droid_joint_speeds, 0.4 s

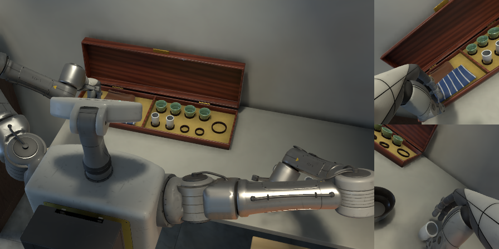R joints 55 100 -87 121 -142 33 -106, 455 -452 69, 0 0 -100, 100 -8 0, 45, tips 14 20 134, 26 82 135, 7 81 135, -11 44 71. L joints 98 74 -123 124 43 -44 95, 610 284 163, -9 0 -100, -100 -1 9, 9, tips 17 -38 135, 24 -63 135, 6 -63 136, -11 -64 132. Torso joints 740. Base. Camera -555 -356 1382, 68 16 -72, 24 -97 2

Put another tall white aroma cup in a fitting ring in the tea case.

[-0.12, -0.11, 0.02, -0.05, -0.21, 0.01, 0.17, 0.56, 0.000, 0.000, 0.000, 0.000, 0.000, 0.000, 0.000, 0.000, 0.000, 0.000, 0.000, 0.000, 0.00, 0.00, 0.00, 0.00, 0.00, 0.00, 0.00, 0.92, 0.000, 0.000, 0.000, 0.000, 0.000, 0.000, 0.000, 0.000, 0.000, 0.000, 0.000, 0.000, 0.000, 0.000, 0.000, 0.000]
